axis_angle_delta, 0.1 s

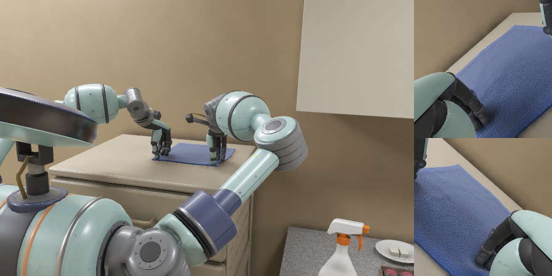R 651 -167 1247, 4 0 -100, 98 20 4, 18, tips 15 31 123, 21 64 125, 4 66 125, -12 60 121. L 654 15 1249, 5 -2 -100, -97 22 -5, 28, tips 15 -25 124, 21 -68 126, 4 -68 125, -12 -69 122. Camera -503 -471 1617, 93 27 -24, 28 -96 2

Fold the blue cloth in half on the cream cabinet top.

right position: 0.0 0.0 -0.4; rotation: -0.46 0.84 0.27 0.2; gripper: 2.1; thumb: 0.0 -0.2 0.1; index: 0.0 0.0 0.0; middle: 0.0 0.0 0.0; ring: 0.0 0.0 0.0
left position: 0.1 0.0 -0.4; gripper: 2.8; thumb: 0.0 0.0 0.1; middle: 0.0 0.0 0.0; ring: 0.0 0.0 0.0
